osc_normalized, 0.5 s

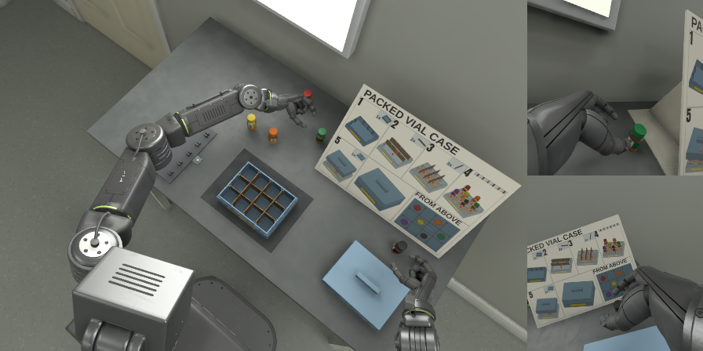R 494 -294 160, 36 75 -55, 88 -48 -7, 23, tips 13 14 105, 12 64 105, 5 36 62, -9 34 56, -18 32 50. L 705 126 74, 0 -82 -58, -100 0 0, 23, tips 13 -15 105, 13 -63 105, 5 -37 63, -9 -33 55, -18 -32 50. Base. Camera 170 -133 1093, 29 23 -93, 62 -78 0

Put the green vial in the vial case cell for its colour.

[0.113, -0.538, -0.335, -0.127, -0.029, -0.033, 0.43, 0.000, 0.000, 0.000, 0.000, 0.000, 0.000, 0.000, 0.000, 0.000, 0.000, 0.000, 0.000, 0.000, 0.000, 0.000, 0.000, 0.000, 0.000, 0.000, 0.000, 0.000, 0.43, 0.000, 0.000, 0.000, 0.000, 0.000, 0.000, 0.000, 0.000, 0.000, 0.000, 0.000, 0.000, 0.000, 0.000, 0.000, 0.000, 0.000, 0.000]
